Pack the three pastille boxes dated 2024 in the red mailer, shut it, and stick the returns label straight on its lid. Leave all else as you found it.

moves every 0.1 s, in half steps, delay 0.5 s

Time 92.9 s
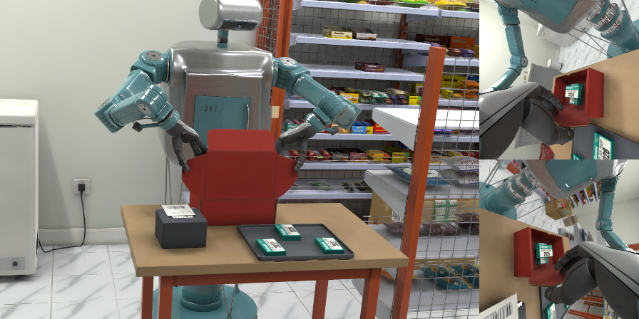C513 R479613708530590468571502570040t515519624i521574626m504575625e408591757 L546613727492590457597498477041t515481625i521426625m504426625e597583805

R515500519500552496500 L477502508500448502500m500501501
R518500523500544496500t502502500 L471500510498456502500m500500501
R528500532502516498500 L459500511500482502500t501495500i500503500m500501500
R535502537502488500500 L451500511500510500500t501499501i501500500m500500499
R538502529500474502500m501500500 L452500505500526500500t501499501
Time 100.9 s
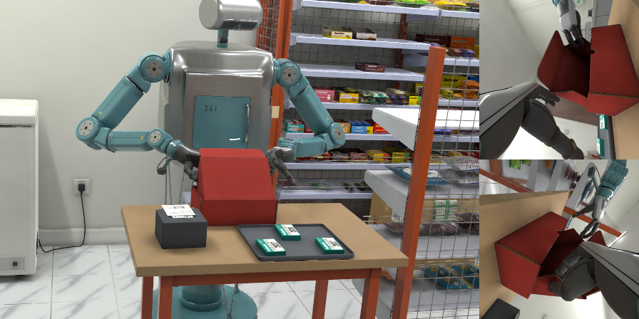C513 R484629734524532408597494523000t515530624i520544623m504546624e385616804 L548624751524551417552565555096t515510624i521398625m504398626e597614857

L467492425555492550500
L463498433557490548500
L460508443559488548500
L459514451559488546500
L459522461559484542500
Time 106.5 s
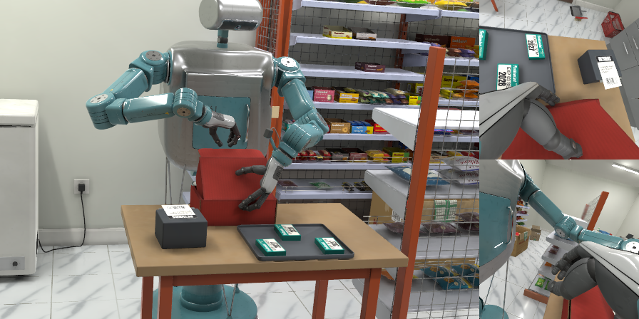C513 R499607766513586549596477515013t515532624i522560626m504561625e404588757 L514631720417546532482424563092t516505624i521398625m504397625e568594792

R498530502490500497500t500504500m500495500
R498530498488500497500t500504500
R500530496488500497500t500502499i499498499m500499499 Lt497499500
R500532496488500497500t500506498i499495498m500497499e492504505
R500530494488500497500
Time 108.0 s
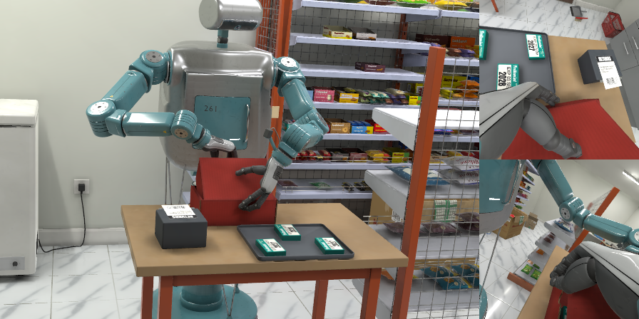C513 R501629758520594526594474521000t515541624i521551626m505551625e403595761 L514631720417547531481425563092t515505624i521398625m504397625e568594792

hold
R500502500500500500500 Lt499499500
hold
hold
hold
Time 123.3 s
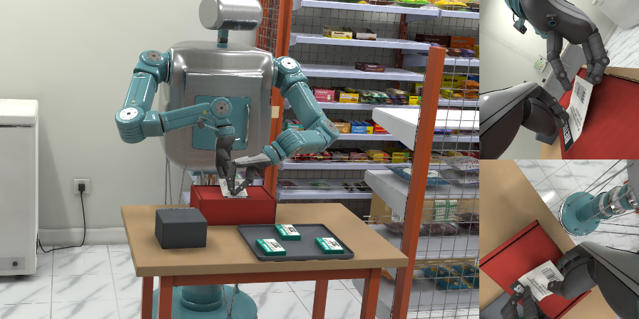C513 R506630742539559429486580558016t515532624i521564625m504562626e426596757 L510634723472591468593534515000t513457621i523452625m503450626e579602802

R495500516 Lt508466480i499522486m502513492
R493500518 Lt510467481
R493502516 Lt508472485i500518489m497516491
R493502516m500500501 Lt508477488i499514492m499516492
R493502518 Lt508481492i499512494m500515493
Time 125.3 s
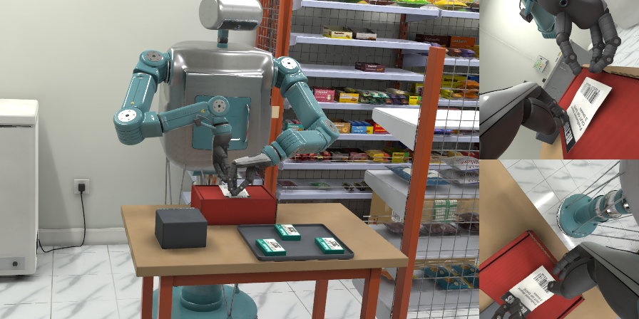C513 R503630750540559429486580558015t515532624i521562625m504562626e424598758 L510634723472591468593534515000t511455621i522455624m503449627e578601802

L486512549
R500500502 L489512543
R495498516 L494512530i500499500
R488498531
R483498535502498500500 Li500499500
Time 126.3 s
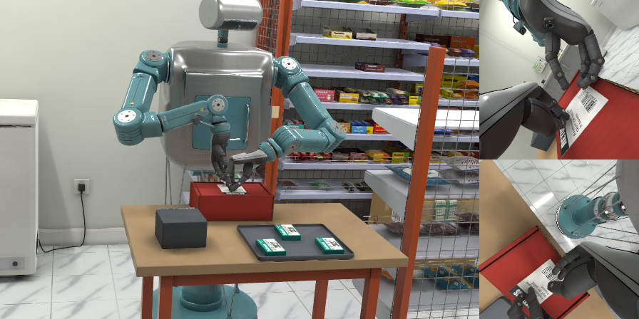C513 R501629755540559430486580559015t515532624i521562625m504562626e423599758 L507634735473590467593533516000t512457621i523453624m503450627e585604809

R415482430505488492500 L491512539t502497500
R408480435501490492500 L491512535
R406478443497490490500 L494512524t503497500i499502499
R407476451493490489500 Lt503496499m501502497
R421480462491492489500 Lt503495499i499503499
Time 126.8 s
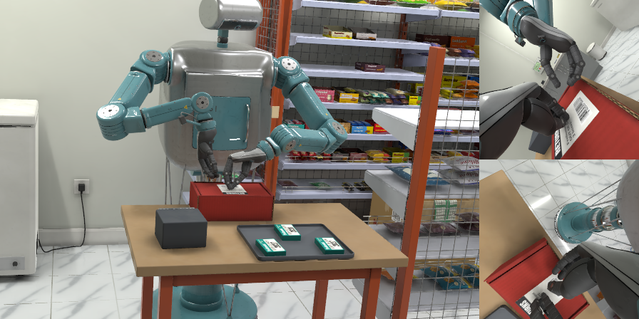C513 R488627748547562437483576562015t515532624i521562625m504562626e405593760 L506634742473590467593534516000t512456622i523453625m504450627e587605813

R440486474491494491500 Lt504494499i499504498m501503497
R467492486 Lt504493498i499505498m500505497
R488496493496500500500 L500510504t504493498
Lt504492497i499507497
R500502500500500500500 Lt504491497m501506497
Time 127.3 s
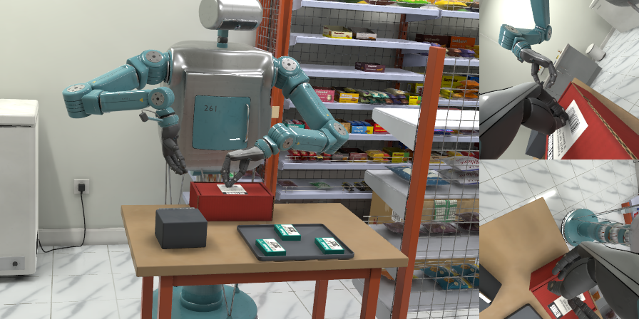C513 R464621734558555440485580558015t515532624i521562625m504562626e377580772 L504635746473590467593533515000t512455622i521452625m504449626e589606815

Lt505490497i499508497
Lt505490496i499509496m501507496
Rt500497500i500503500m500502500 L500506502i499508496
Rt500492500i500508500m500508500 L500482502t504499499i500499499m500499498
Rt500487500i500513500m500513500 L506456500t503518502i501483502m500486500
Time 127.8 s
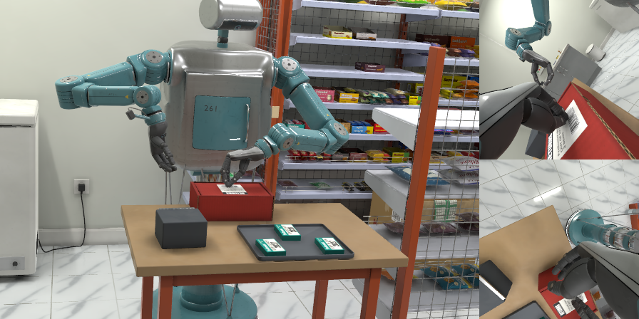C513 R460620732560552439485582555015t515532624i521562625m504562626e373578776 L504635746473590467593533515000t512454622i521452625m504448626e589606815

Rt500485500i500515500m500515500 L526438496500502500500t503532502i502472501m500475500
L547438493t502531502i501478501m500480500
L567432491t501518500i499483499m500485499
L577430492
L569438491
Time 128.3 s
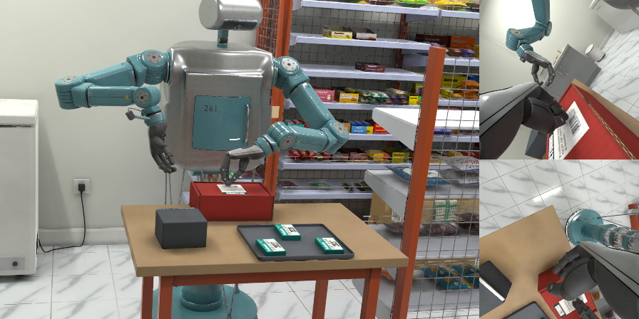C513 R460620732560552439485582555029t515525624i521569626m504569626e373578776 L505630746473591467593533516000t512456622i521447625m504444626e589604814

L553452494500498500500i500499500
L528474496
hold
hold
hold
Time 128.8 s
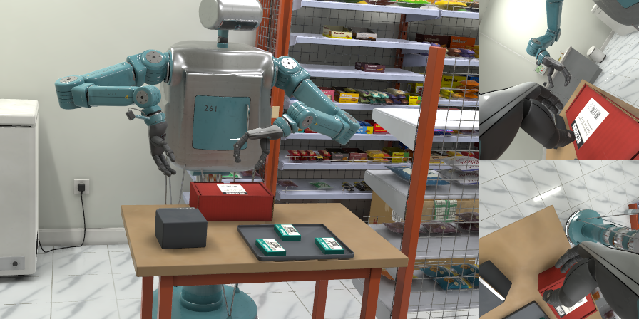C513 R460620732560552439485582555050t515515624i521579626m504579626e373578776 L521613744473591468593533515049t515485624i521421625m504421625e599595815

hold
L477514506
L453528511
L437538515
L431538517
L431540517e471524486
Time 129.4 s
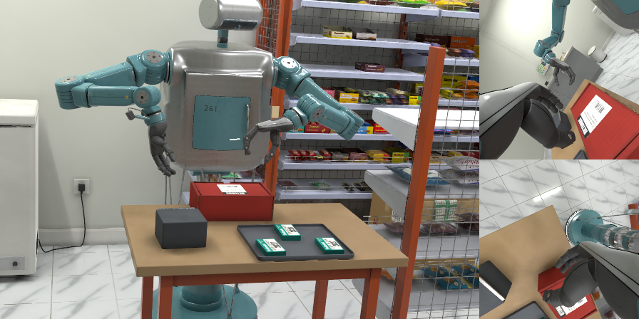C513 R460620732560552439485582555050t515515624i521579626m504579626e373578776 L525610744473591467593533516050t515486624i521421625m504421625e600593816

L431542517e469524488
L435544515
L445544514
L467544510
L488542503
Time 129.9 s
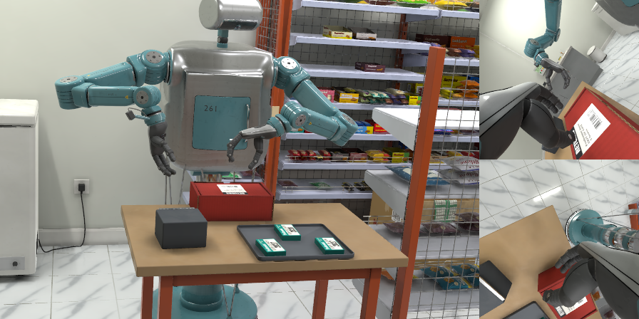C513 R460620732560552439485582555050t515515624i521579626m504579626e373578776 L509619748473591468593533516050t515486624i521421625m504421625e594599813

L498532502
L500522500
hold
Lt500501501
L500510498t501501501
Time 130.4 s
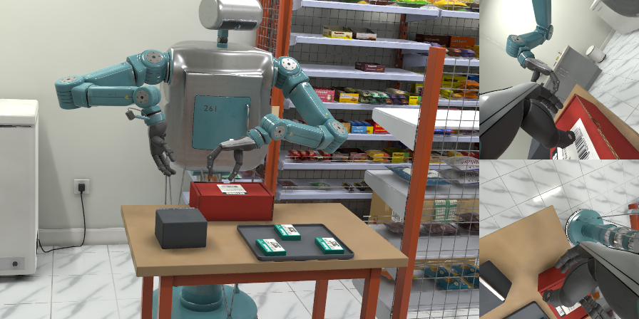C513 R460620732560552439485582555050t515515624i521579626m504579626e373578776 L498630751473591468593533516050t515486624i521421625m504421625e587606813

Lt501502501
L500506498
L500488498
L504464498t501503501
L523446494t500501500
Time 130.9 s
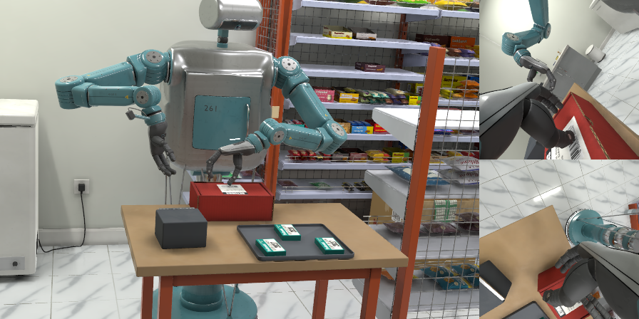C513 R460620732560552439485582555050t515515624i521579626m504579626e373578776 L498632751474591467593533516049t514484624i521421625m504421625e587606813

L547444489
L565448485
L576454481t500499500
L578456480
L576458481
L563464485
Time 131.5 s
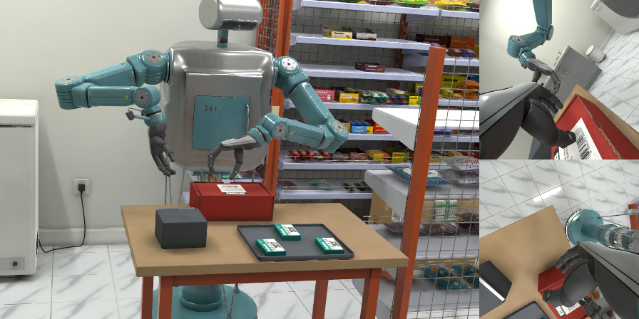C513 R460620732560552439485582555050t515515624i521579626m504579626e373578776 L501624750474591467593533516051t515487625i521421625m504421625e591602812

L547474487
L525486494
hold
hold
hold
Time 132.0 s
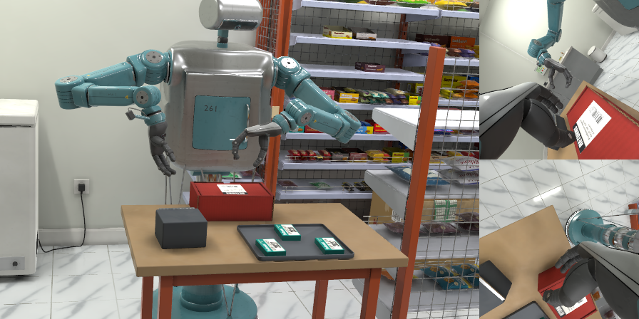C513 R460620732560552439485582555050t515515624i521579626m504579626e373578776 L520612745473591467593533516050t515486625i521421625m504421625e600594815

hold
hold
hold
hold
hold
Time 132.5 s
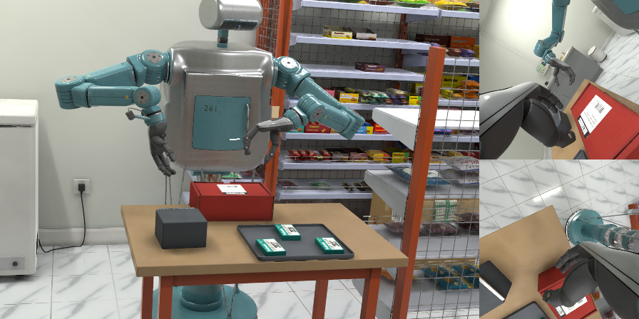C513 R460620732560552439485582555050t515515624i521579626m504579626e373578776 L525609744473591468593533516050t515485625i521421625m504421625e601592816

hold
hold
hold
hold
hold
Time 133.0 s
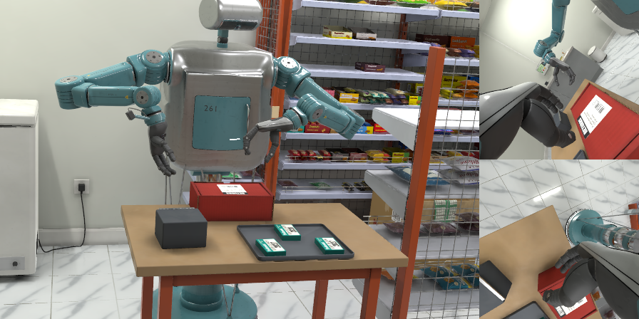C513 R460620732560552439485582555050t515515624i521579626m504579626e373578776 L525610744473591468593533516050t515485625i521421625m504421625e601592816

done
